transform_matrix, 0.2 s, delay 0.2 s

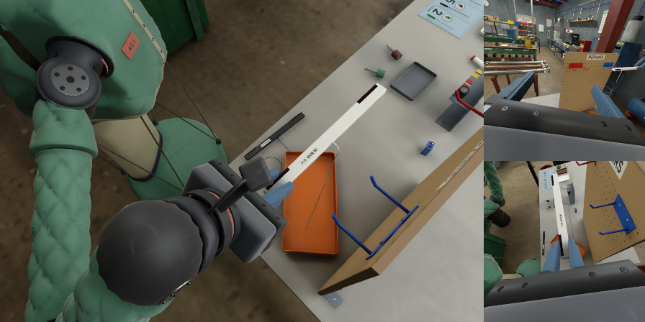R 588 -501 548, 47 58 -67, 78 -63 1, 17. L 837 23 589, 45 -89 -7, -89 -45 -10, 110. Camera 602 -655 981, -14 39 -91, 99 12 -10
right matrix: 0.417 0.776 0.473 0.588 0.521 -0.630 0.575 -0.501 0.745 0.006 -0.667 0.548; gripper: 0.017
left matrix: -0.058 -0.889 0.453 0.837 -0.109 -0.446 -0.888 0.023 0.992 -0.101 -0.072 0.589; gripper: 0.110

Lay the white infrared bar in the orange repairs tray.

right matrix: 0.362 0.838 0.407 0.600 0.557 -0.545 0.626 -0.442 0.747 0.000 -0.665 0.485; gripper: 0.000
left matrix: -0.056 -0.890 0.452 0.840 -0.108 -0.445 -0.889 0.022 0.993 -0.099 -0.071 0.586
